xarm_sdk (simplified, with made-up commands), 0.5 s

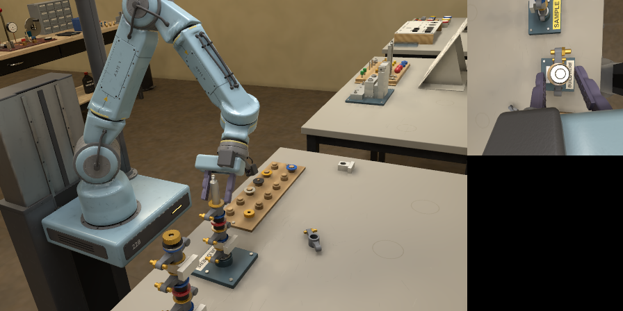R 468 -29 187, 11 -66 -74, -99 -17 0, 42. Base. Camera 911 -698 666, -47 77 -43, 87 49 -9
arm.set_servo_cartesian([467.9, -28.8, 186.8, 180.0, -41.9, -80.5])
arm.set_gripper_position(496)
base.move(0.0, 0.0, 0.0)

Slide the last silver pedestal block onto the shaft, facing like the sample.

arm.set_servo_cartesian([467.4, 48.9, 212.2, 180.1, -40.9, -75.6])
arm.set_gripper_position(425)
